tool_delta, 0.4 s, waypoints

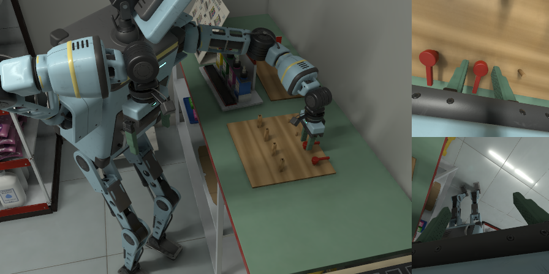R -140 662 747, 0 100 0, -56 0 -83, 110. L 378 1045 1133, -4 100 0, -22 0 97, 41. Base. Camera 1091, 0 67 75, 100 0 0

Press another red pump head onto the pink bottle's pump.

R500500500 L500499508500500500500
